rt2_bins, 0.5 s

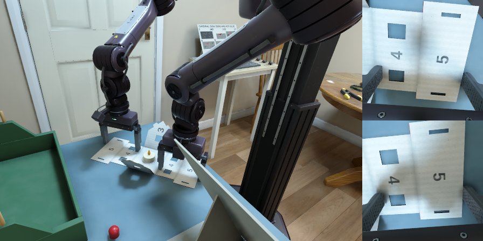R 516 -111 14, -3 2 -100, 73 -68 -3, 110. L 387 79 14, 2 -2 -100, -73 68 -3, 110. Base. Camera 628 520 462, -40 -78 -48, -90 43 7

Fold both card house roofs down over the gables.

0 128 128 135 128 128 128 0 128 128 135 128 128 128 1 128 128 128
